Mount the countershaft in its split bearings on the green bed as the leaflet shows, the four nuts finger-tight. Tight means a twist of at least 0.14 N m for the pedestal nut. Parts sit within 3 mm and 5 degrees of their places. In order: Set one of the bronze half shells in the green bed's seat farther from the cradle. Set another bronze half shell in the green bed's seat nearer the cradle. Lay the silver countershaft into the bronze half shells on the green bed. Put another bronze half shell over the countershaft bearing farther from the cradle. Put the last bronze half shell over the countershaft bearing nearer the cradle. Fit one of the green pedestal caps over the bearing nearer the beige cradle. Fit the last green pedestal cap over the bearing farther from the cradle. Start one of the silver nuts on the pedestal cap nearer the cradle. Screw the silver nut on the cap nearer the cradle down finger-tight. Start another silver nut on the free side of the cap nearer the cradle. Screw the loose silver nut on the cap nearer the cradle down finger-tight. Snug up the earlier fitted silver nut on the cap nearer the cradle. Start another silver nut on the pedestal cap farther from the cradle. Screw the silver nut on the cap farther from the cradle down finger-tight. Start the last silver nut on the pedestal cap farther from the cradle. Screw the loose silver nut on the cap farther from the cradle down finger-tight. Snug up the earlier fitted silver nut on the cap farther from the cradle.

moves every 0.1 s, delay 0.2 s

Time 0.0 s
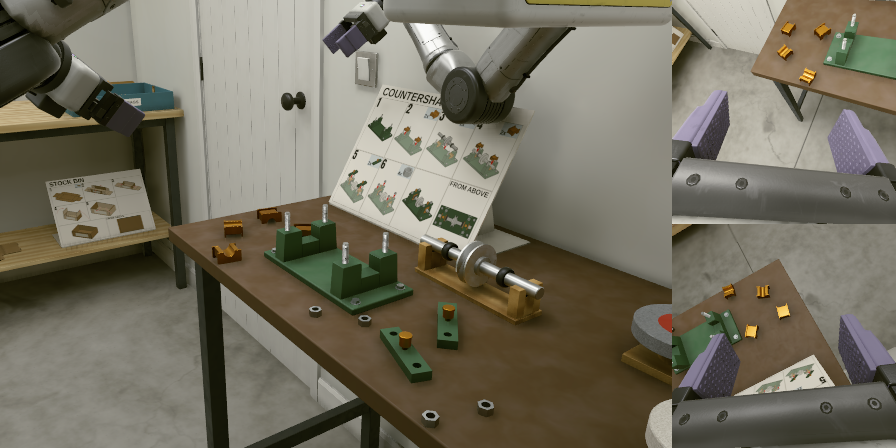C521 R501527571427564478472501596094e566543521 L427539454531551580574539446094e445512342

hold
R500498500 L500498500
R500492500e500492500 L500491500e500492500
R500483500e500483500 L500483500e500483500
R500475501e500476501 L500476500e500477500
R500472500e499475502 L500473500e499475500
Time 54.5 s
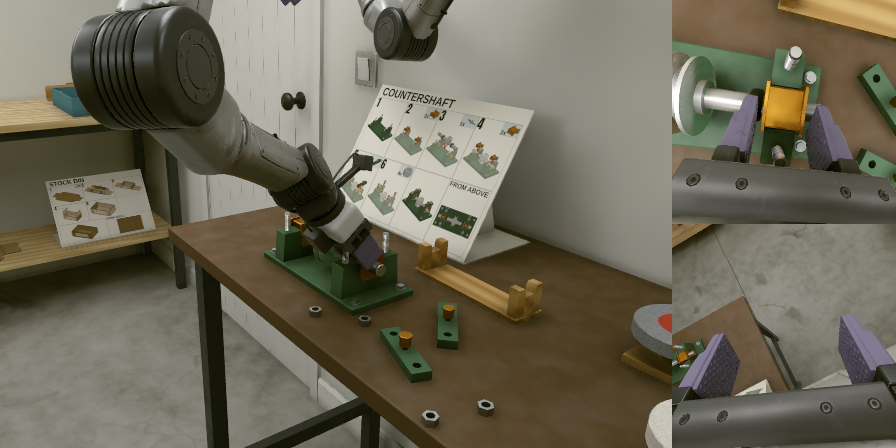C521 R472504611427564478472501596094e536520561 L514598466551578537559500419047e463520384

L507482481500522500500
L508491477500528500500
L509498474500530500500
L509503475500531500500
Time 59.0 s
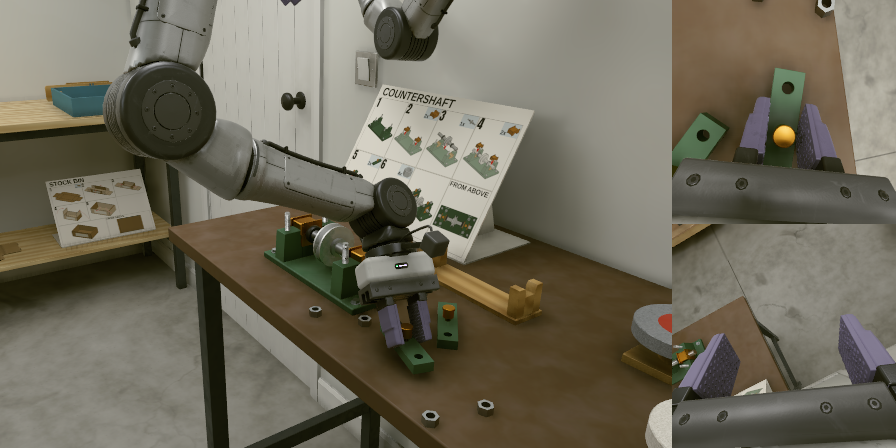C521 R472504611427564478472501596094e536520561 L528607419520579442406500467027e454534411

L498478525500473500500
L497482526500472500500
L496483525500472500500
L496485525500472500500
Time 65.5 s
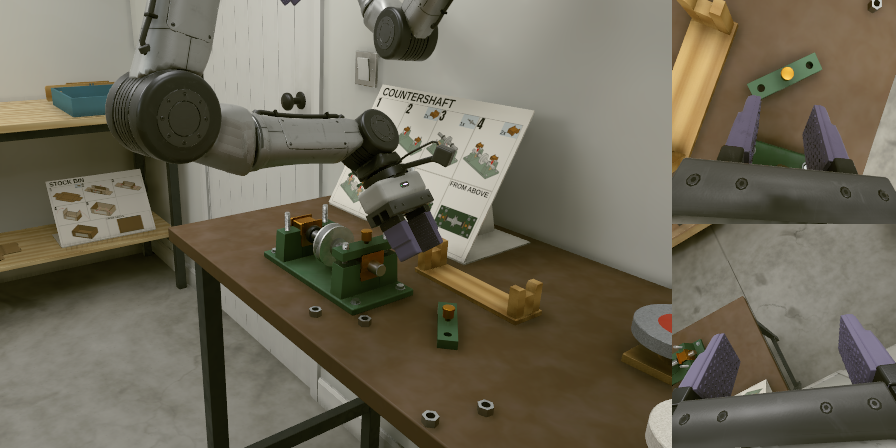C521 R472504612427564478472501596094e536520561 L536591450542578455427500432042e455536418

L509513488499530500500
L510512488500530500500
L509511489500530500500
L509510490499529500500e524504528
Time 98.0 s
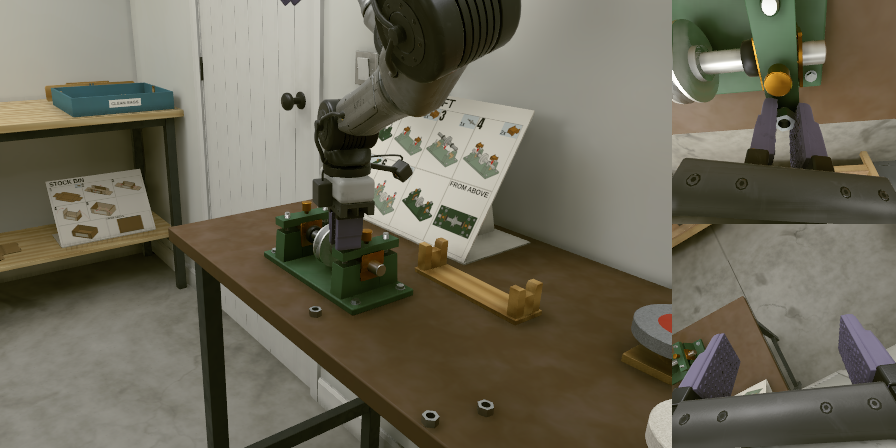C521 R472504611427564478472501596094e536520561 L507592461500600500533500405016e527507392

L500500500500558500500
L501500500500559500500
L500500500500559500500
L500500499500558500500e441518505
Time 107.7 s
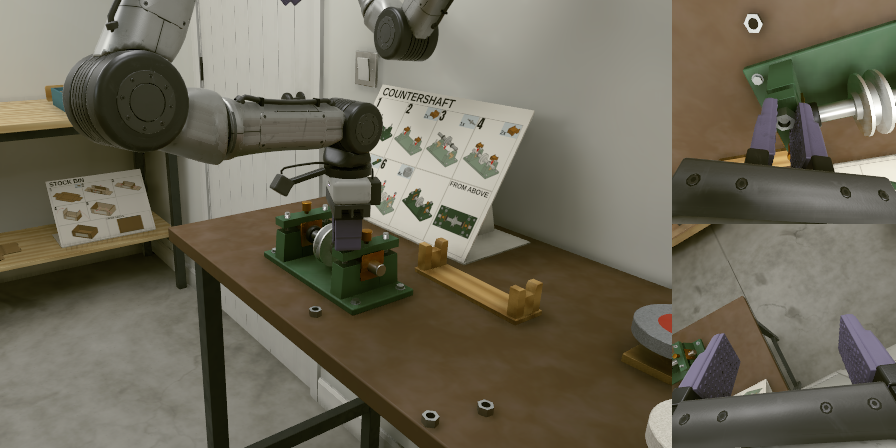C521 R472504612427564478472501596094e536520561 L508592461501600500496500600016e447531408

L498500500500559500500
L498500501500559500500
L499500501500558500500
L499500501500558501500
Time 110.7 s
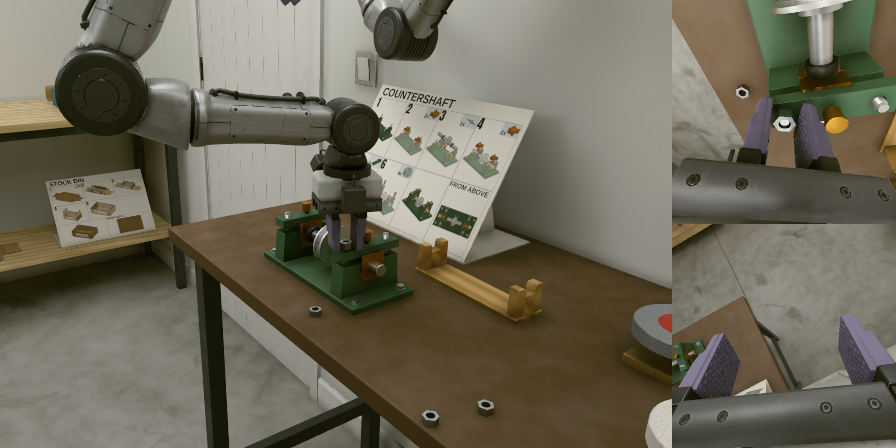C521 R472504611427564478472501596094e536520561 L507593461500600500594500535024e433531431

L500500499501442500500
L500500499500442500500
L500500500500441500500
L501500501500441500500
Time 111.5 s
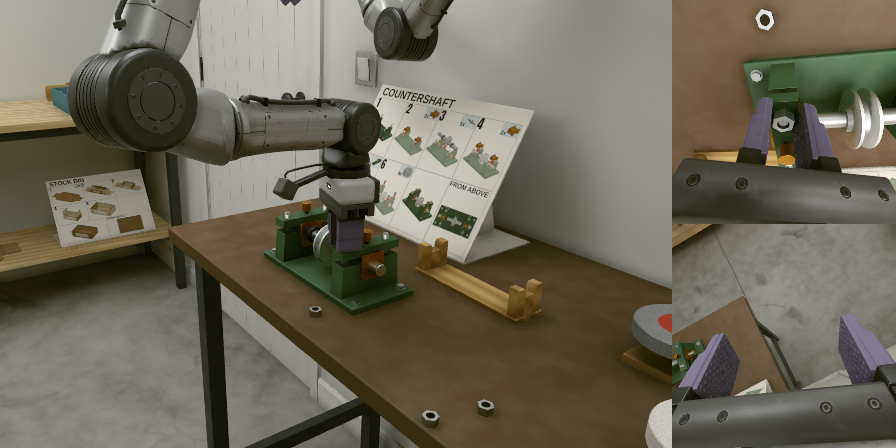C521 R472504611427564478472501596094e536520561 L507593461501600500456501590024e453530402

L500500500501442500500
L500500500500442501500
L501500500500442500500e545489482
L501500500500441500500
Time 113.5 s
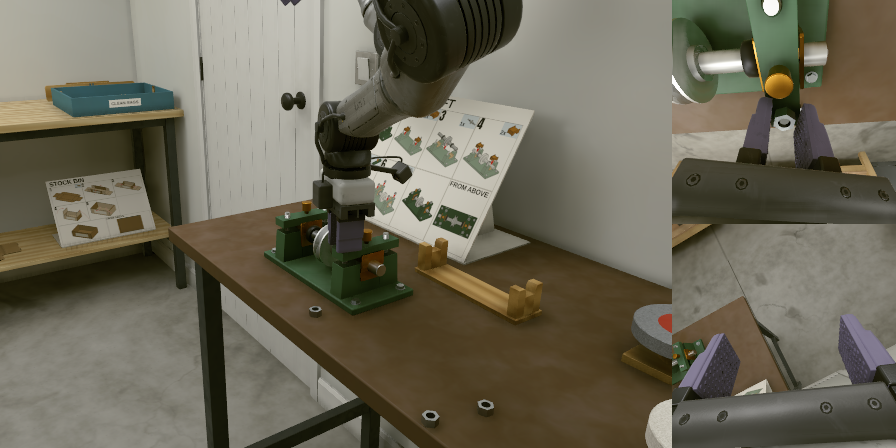C521 R472504611427564478472501596094e536520561 L507593461500600500535500406024e528507392

L500500500500504500500
L500500500500522500500
L500500500500542500500e456517483
L500500500500552500500
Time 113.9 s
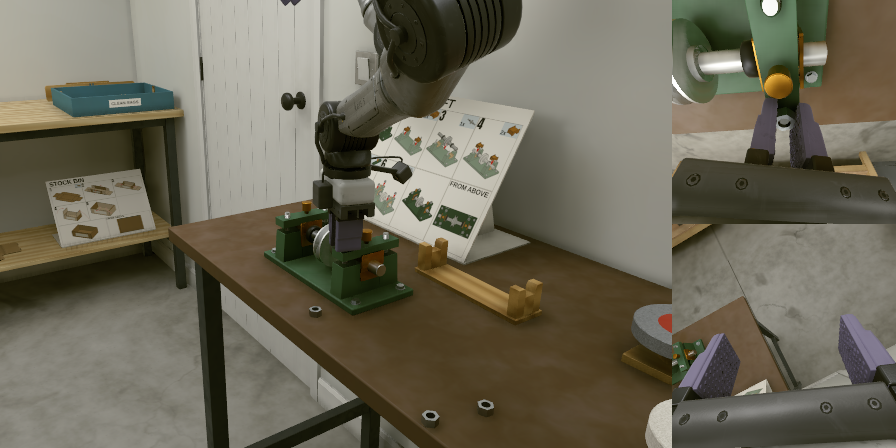C521 R472504612427564478472501596094e536520561 L507593461500600500533500406016e527508392

L500500500500554499500
L500500500500555499500
L500500500500555500500e443519497
L500500499500554500500
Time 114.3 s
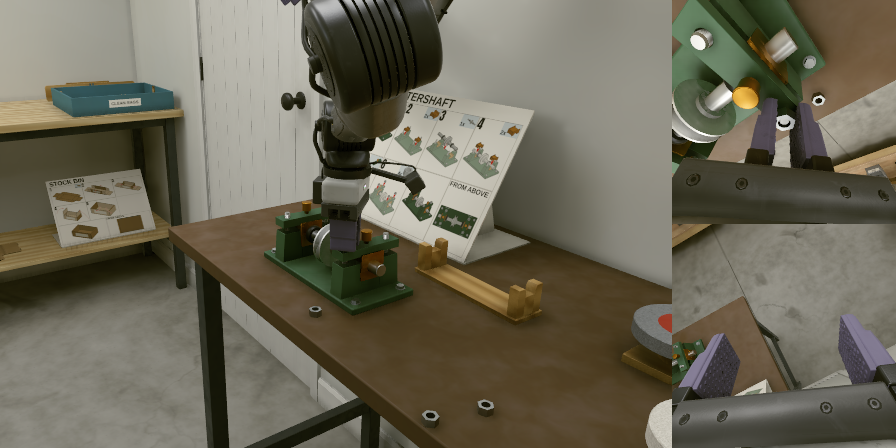C521 R472504612427564478472501596094e536519561 L507593461500600500468500405016e508515386

L500500499500554500500
L500500499500554500500
L500500499500555500500
L500500499500555500500
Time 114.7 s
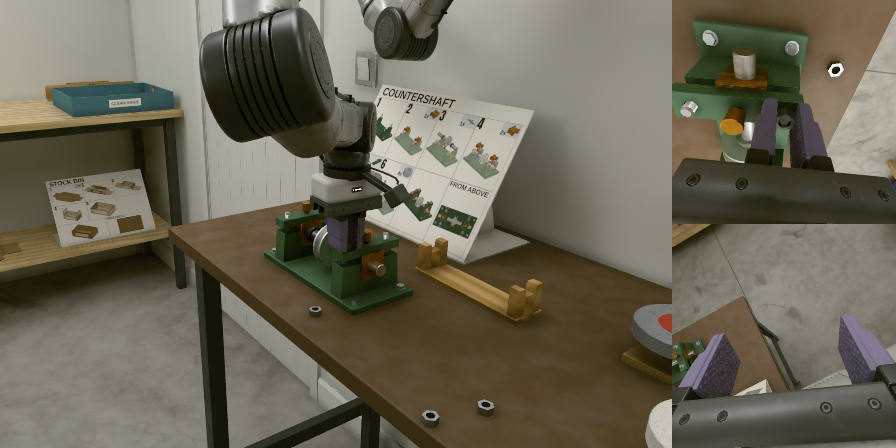C521 R472504612427564478472501596094e536520561 L507593461500600500410500455016e486522386

L499500499500554500500
L499500499500554500500e458509522
L499500499500554500500
L499500499500554500500
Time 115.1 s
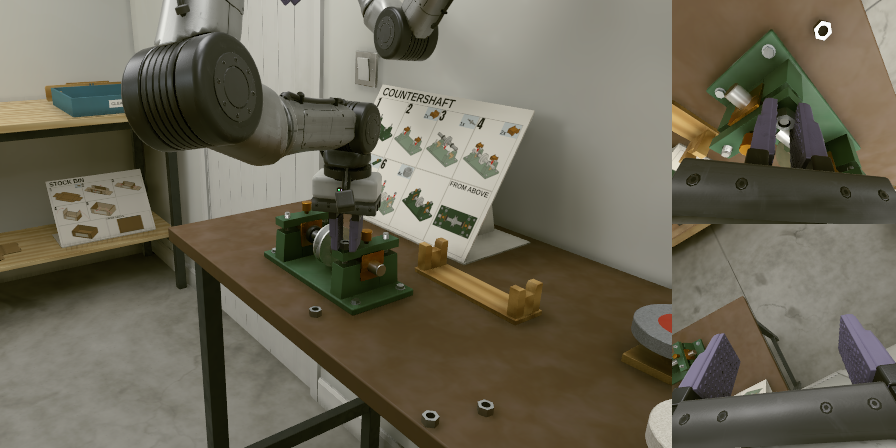C521 R472504612427564478472501596094e536520561 L508593461500600500405500532016e468527392

L498500499500554500500
L498500499500555500500
L498500499500555501500
L498500500500554501500
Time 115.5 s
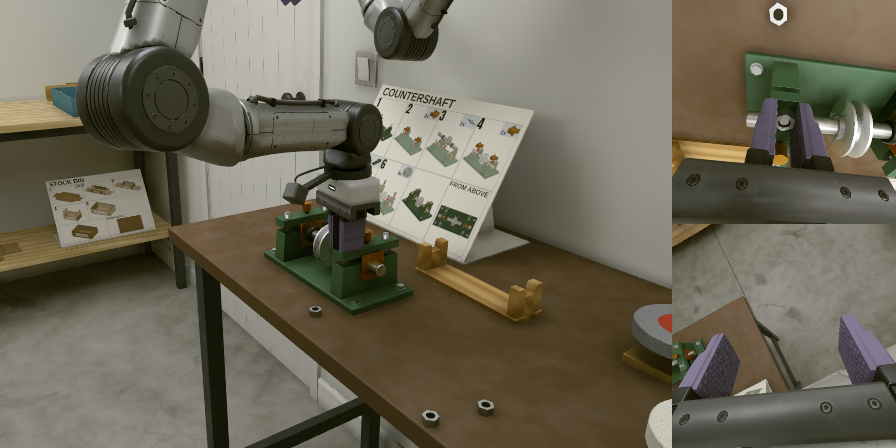C521 R472504612427564478472501596094e536520561 L508593461501600500454500589016e453530402

L498500500500554501500
L498500500500554501500
L498500500500554501500
L498500501500554501500
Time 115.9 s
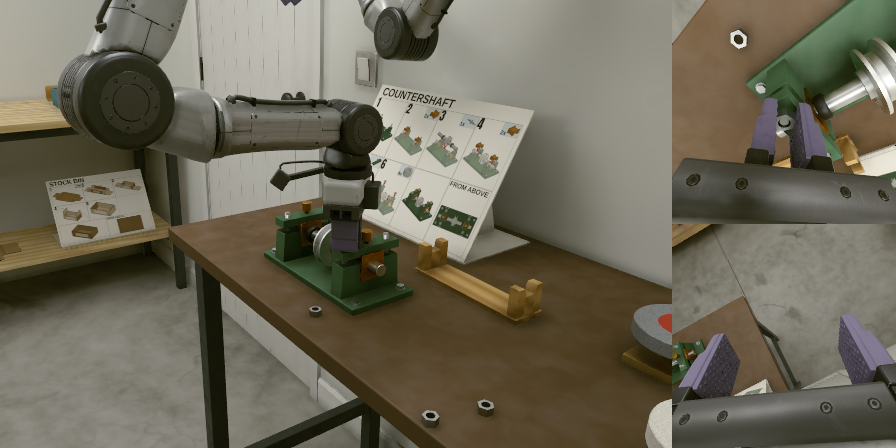C521 R472504612427564478472501596094e536520561 L508593461500600500530500595016e442531414

L498500501500555500500
L499500501500555500500
L499500501500554500500
L499500501500554500500
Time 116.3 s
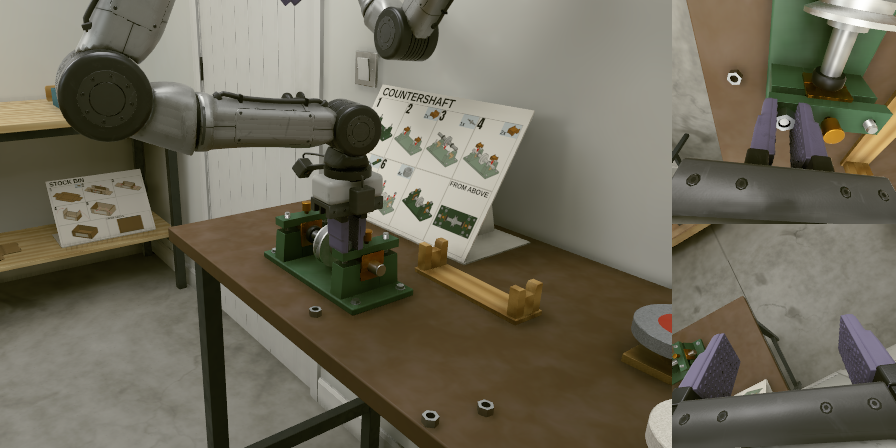C521 R472504611427564478472501596094e536520561 L508593461500600500589500546016e434531428

L499500501500551500500
L499500501500533500500
L499500501500513500500
hold
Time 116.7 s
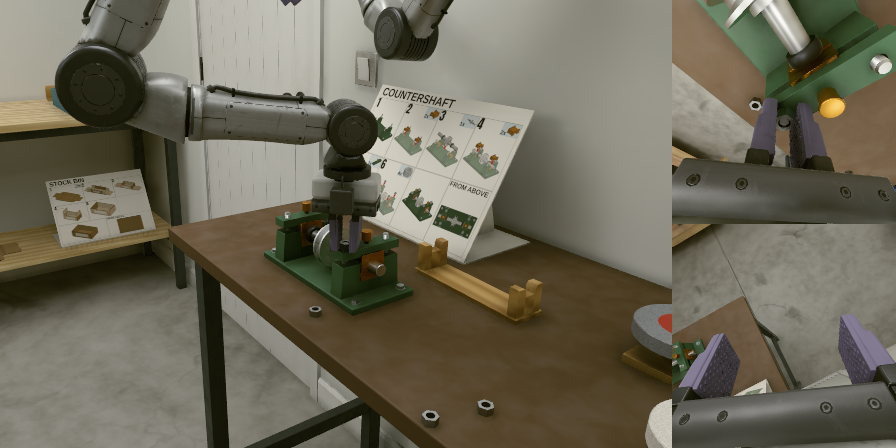C521 R472504612427564478472501596094e536520561 L507593461500600500596500472016e429529444

hold
L500500501501499500510
L500500501501499500509
hold
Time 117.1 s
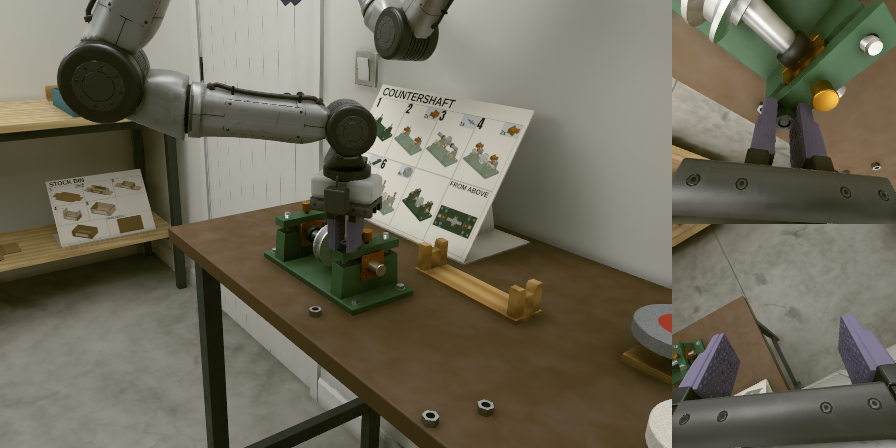C521 R472504612427564478472501596094e536520561 L507593461500600500592500461016e429529447

hold
L500500501500500500500
hold
hold
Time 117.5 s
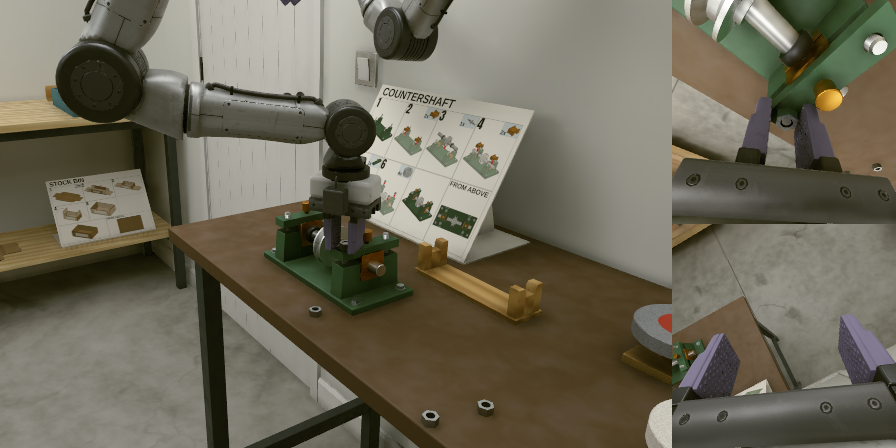C521 R472504611427564478472501596094e536520561 L507593461500600500592500461025e428529447

hold
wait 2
L502499501
hold
hold
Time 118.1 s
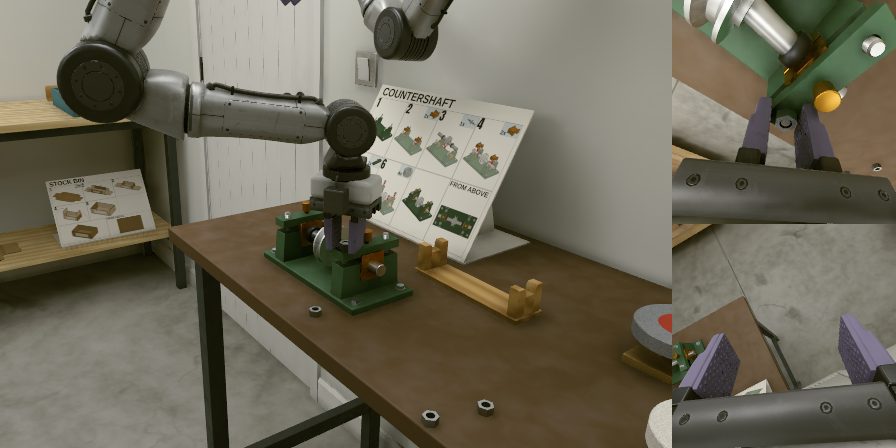C521 R472504611427564478472501596094e536520561 L507593461500600500592500461025e429529447

hold
L502491496500496500506
L505484491500490500500
L511486480500480500500
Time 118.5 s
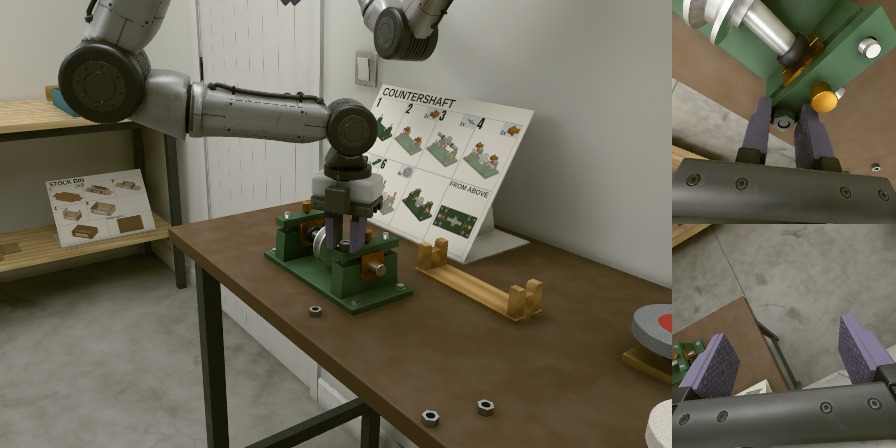C521 R472504611427564478472501596094e536520561 L508593461500600500592500462025e429529447

L516494471500472500500
L520501464500466500500
L521505463500463500500
L521508463500462500500
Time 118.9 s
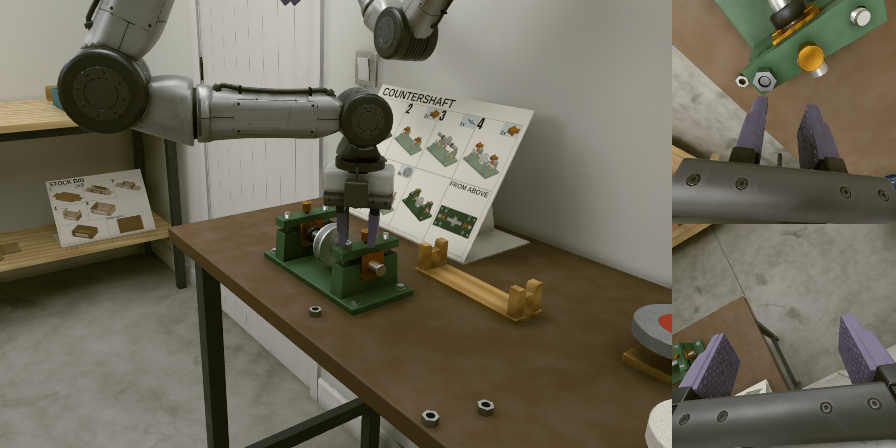C521 R472504611427564478472501596094e536520561 L513588452500600500600500492031e432531438

L521510463500462500500
L521511462500462500500
L522511462500461500500
L522512462500461500500e526494462
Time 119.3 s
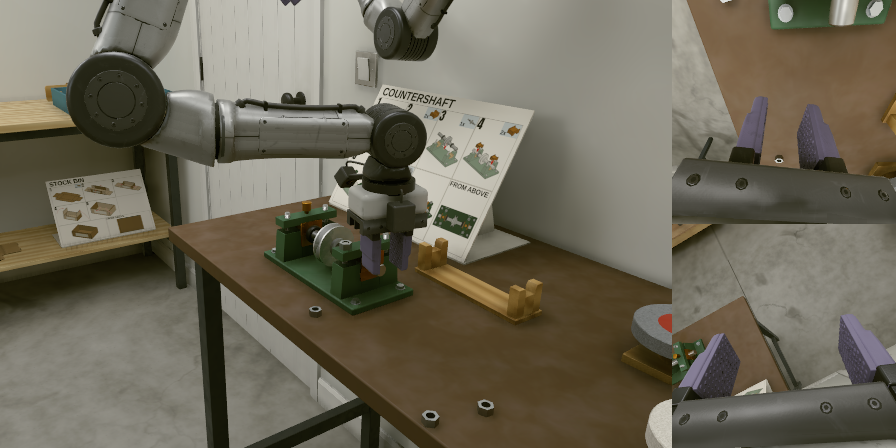C521 R472504612427564478472501596094e536520561 L522592437500600500589500545031e443532418

L522512463500462500500e526492466
L521513463500462500500e526490467
L521512462500462500500e527489468
L521513462500462500500
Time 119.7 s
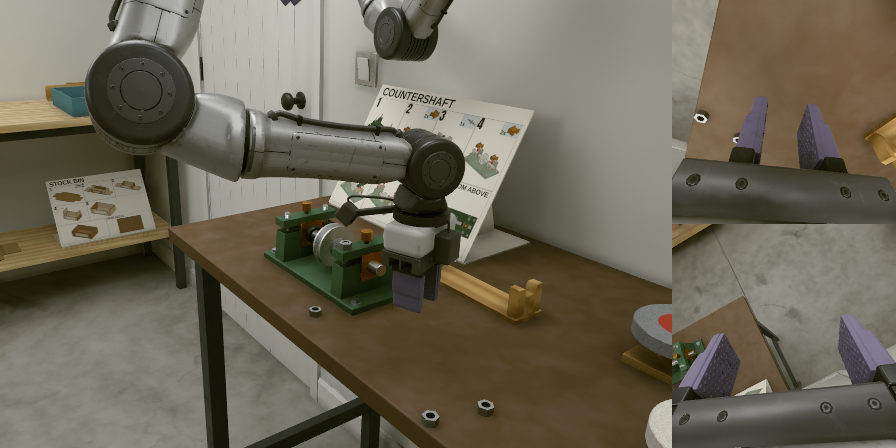C521 R472504612427564478472501596094e536520561 L531597421500600500552500585031e454530402

L522512463500462500500
L521512463500462500500
L521511464501463500500
L518509468500467500500
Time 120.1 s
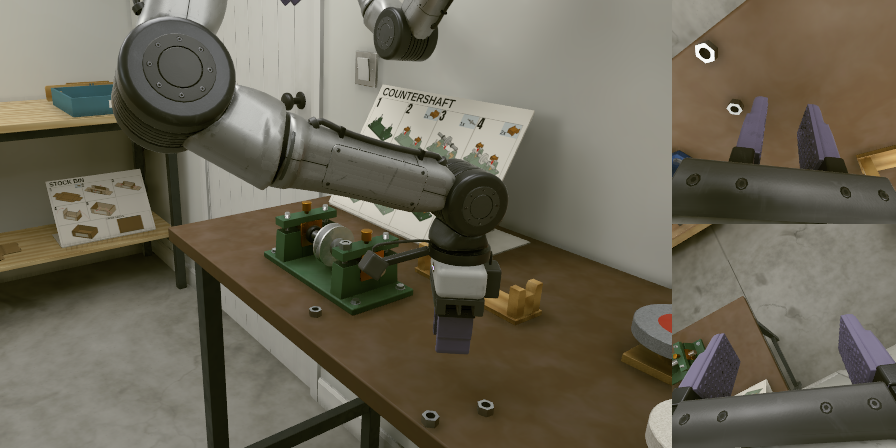C521 R472504611427564478472501596094e536520561 L540602406500600499501501600031e465525389

L515506475500474500500
L508503486500484500500
hold
hold
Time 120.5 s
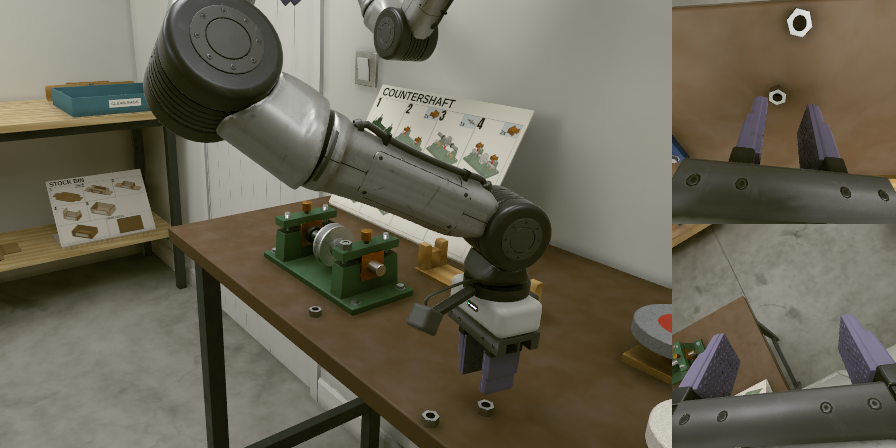C521 R472504611427564478472501596094e536520561 L547606394500600500459500591031e476520382

L500500500
L501502500
L501511500500499500500
L501521501500498500500e507508511
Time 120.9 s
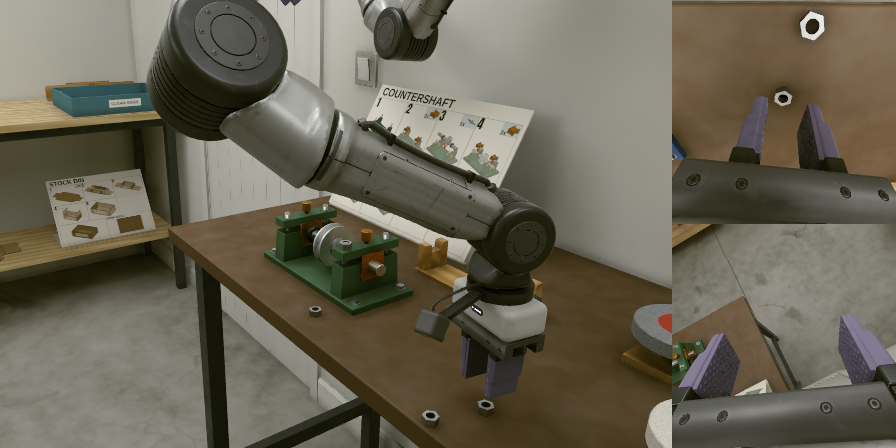C521 R472504611427564478472501596094e536520561 L547606393500600500457500590031e477519381

L501523501
L501519501
L501511499
hold
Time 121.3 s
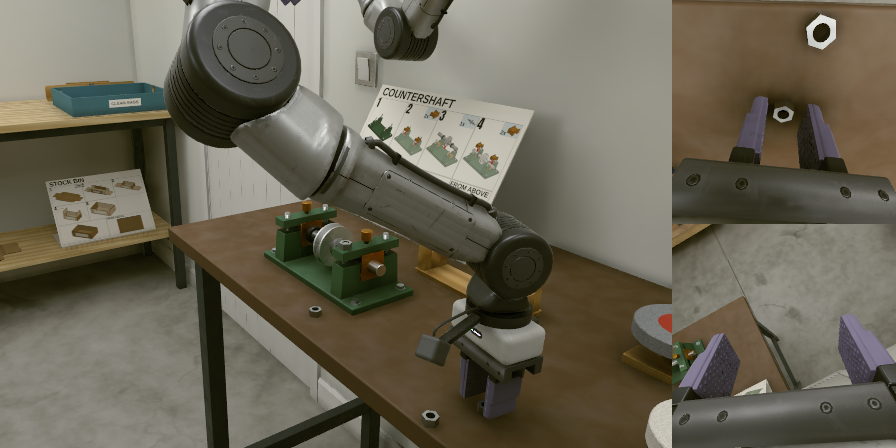C521 R472504612427564478472501596094e536520561 L548613394500600500455500589031e480522385

hold
L500499500500500500469
hold
L500500500
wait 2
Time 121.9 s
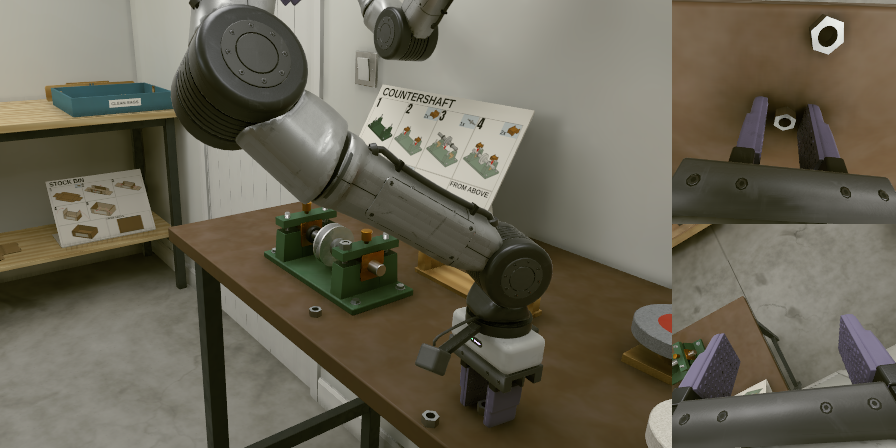C521 R472504611427564478472501596094e536520561 L548615393500600500455500589031e481522386

hold
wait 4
L499500500
hold
hold
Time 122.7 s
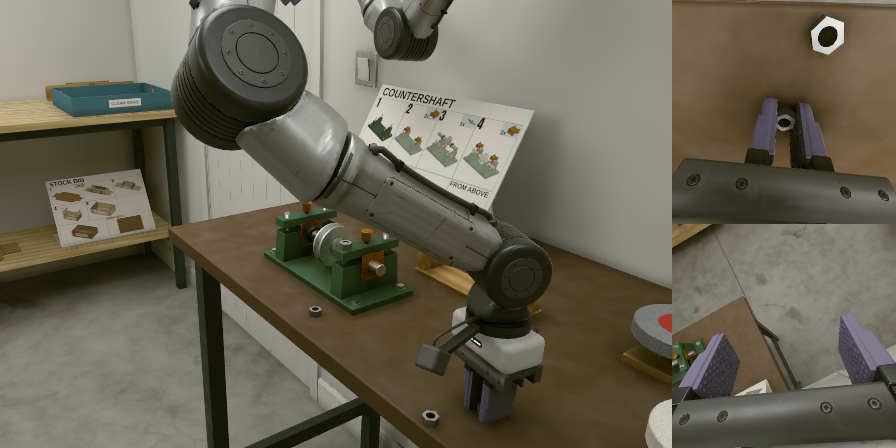C521 R472504611427564478472501596094e536520561 L548615393500600500455500589016e481522386

hold
L499489503500497500500
L497478508500492500500
L494473517500481500500
L492475528500470500500
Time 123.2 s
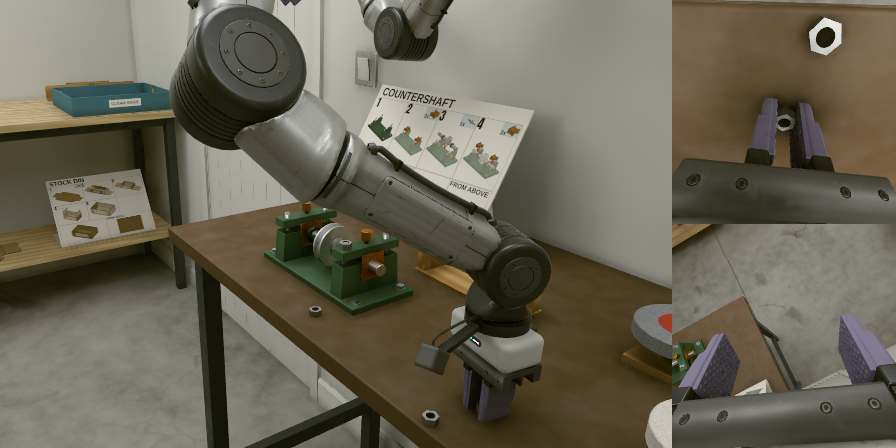C521 R472504612427564478472501596094e536520561 L548614394500600500454500589016e480522385

L491478535500464500500e495492490
L490481536500463500500e498494493
L489485537501462501500
L489486537501462501500
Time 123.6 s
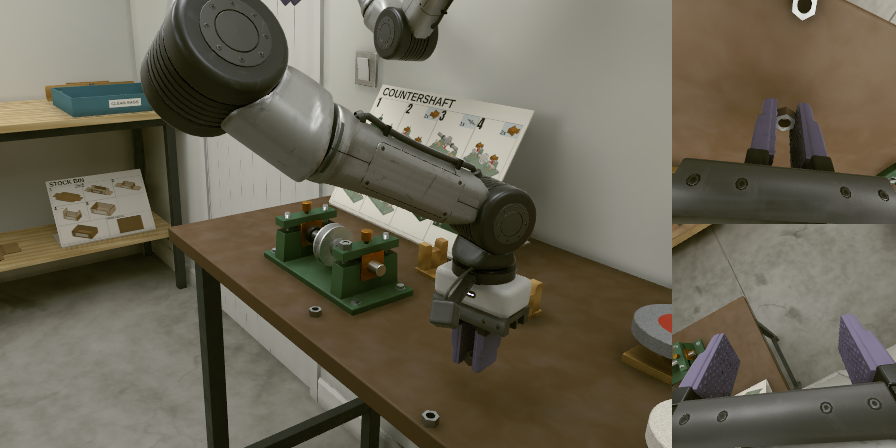C521 R472504611427564478472501596094e536520561 L545603404501600499425501566016e477518380

L490487537500462500500
L489488537500461500500
L489490537500461500500e514498499
L490490537500462500500
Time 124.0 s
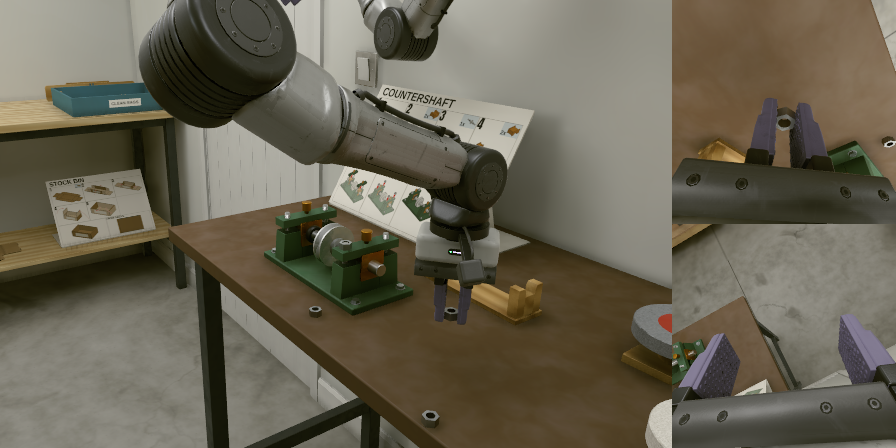C521 R472504611427564478472501596094e536520561 L540597419500600500401500517016e479515377

L489491538501462500500
L490491537500462500500
L489492536500462501500
L489492537500462501500e529501508
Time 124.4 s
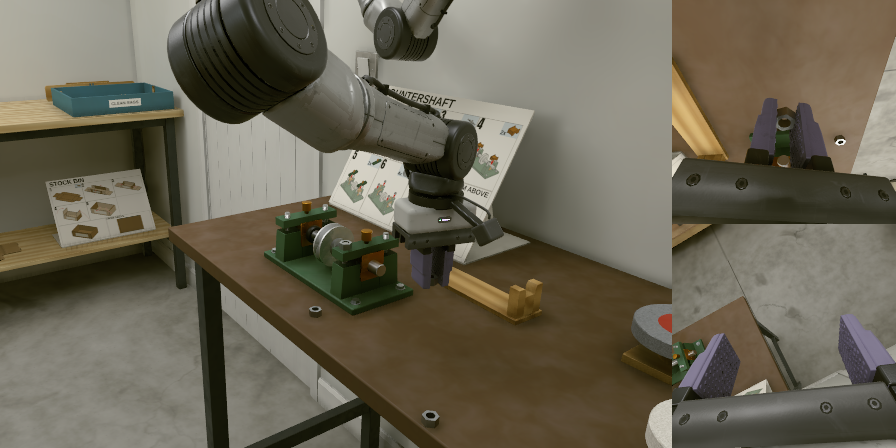C521 R472504612427564478472501596094e536520561 L535593435501600500408501462016e487514377

L489493537500462501500e529502511
L489494537500462500500
L490494537501462500500
L490495537500462500500
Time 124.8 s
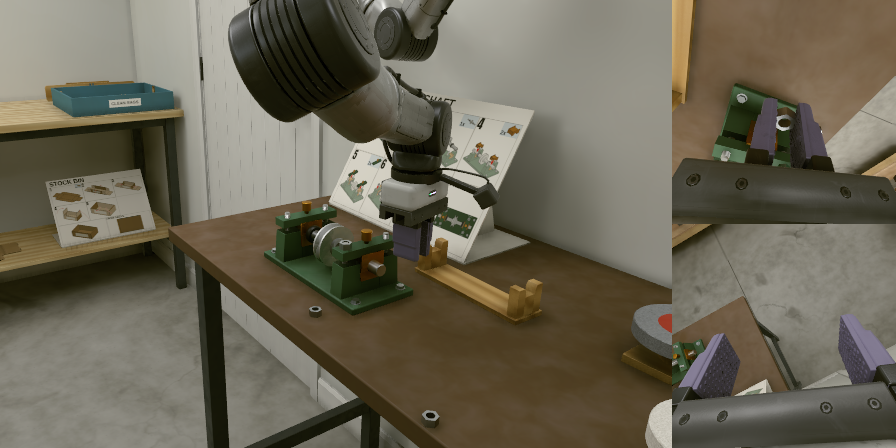C521 R472504611427564478472501596094e536520561 L530590450500600500441500419016e498515380

L490497535500464500500
L491498533500467501500e531502524
L492502525500474501500
L495506518500482500500
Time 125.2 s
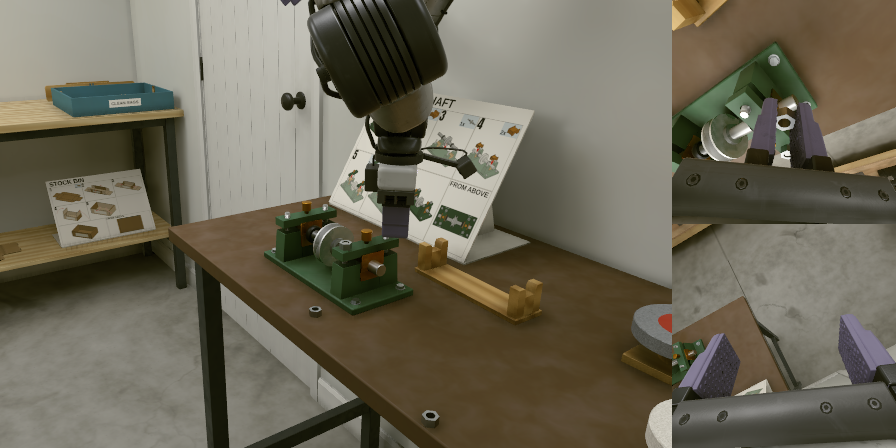C521 R472504612427564478472501596094e536520561 L526588465501600500492500400016e514514389

L497506509500490500500
hold
hold
hold
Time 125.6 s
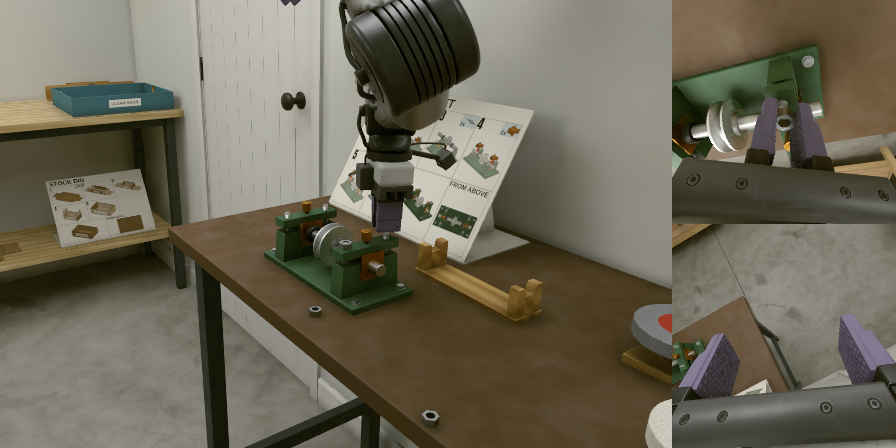C521 R472504612427564478472501596094e536520561 L523589473500600500521500402016e521516396

L501501500
L501503500
L501505500
L500505500500504500500
